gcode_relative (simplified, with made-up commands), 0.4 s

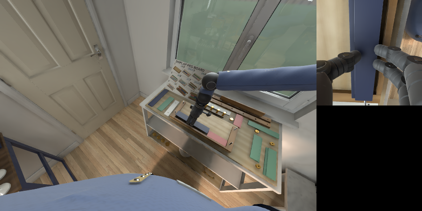R 610 -136 817, 1 3 -100, -91 41 0, 22, tips 0 -26 177, 15 18 178, -15 18 179. Base. Camera 132 12 1504, 63 15 -76, 23 -97 0

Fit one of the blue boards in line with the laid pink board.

G91 G1 X-2.3 Y-6.4 Z-6.6 A0.1 B-0.4 C0.0 S7.1
